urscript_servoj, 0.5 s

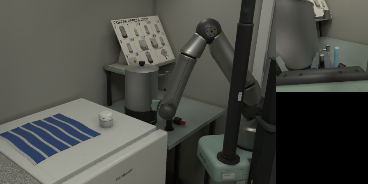R joints -69 29 16 132 -89 87 -19, 305 337 153, 97 -14 -18, -14 -99 0, 11. Torso joints 395. Base. Camera -1017 660 686, 93 -14 -34, -15 -99 1
servoj([-1.1995, 0.5145, 0.2712, 2.3021, -1.5451, 1.5234, -0.3401])
rq_move(230)
set_torso([0.395])
set_base([0.000, 0.000, 0.0000])

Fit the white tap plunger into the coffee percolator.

servoj([-1.2010, 0.5202, 0.2689, 2.3081, -1.5564, 1.5244, -0.3286])
rq_move(195)
set_base([0.000, 0.000, 0.0002])
